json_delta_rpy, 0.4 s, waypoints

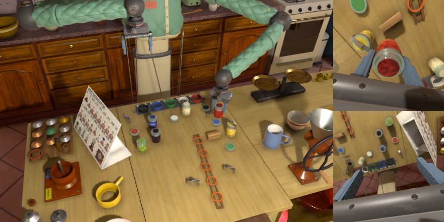R 612 -191 578, 0 0 -100, 0 -100 0, 110. L 664 237 179, 1 0 -100, -66 -75 -1, 54. Base. Camera 1899 -335 1297, -74 16 -65, 22 98 0

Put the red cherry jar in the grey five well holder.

{"right": {"position": {"x": 0.0, "y": 0.3, "z": 0.1}}, "left": {"position": {"x": -148.5, "y": -19.1, "z": -0.2}, "rotation": {"roll": -0.3, "pitch": 0.5, "yaw": 5.0}, "grip": 0.40}, "base": {"forward": 0.2, "left": 0.0, "turn_left": 0.0}}
